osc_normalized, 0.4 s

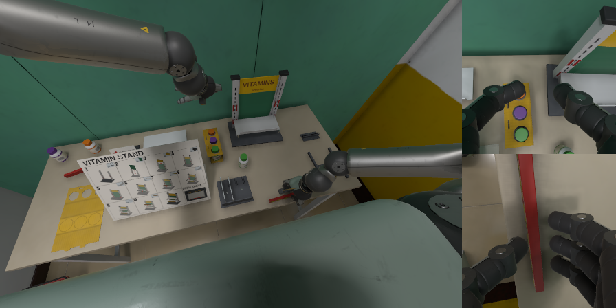R 322 -337 54, 19 -1 -98, 98 4 19, 19, tips 0 -19 145, 23 17 146, 0 17 146, -23 17 146. L 664 -52 372, 68 -19 -70, -15 -98 12, 25, tips 0 22 145, 23 -102 129, 0 -20 147, -23 -102 129. Base. Camera 123 -18 786, 52 -12 -84, -23 -97 0

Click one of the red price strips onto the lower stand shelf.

[-0.004, -0.003, -0.188, -0.004, 0.004, 0.019, 0.65, 0.000, 0.000, 0.000, 0.000, 0.000, 0.000, 0.000, 0.000, 0.000, 0.000, 0.000, 0.000, 0.000, 0.000, 0.000, 0.000, 0.000, 0.000, 0.60, 0.000, 0.000, 0.000, 0.000, 0.000, 0.000, 0.000, 0.000, 0.000, 0.000, 0.000, 0.000, 0.000, 0.000, 0.000]
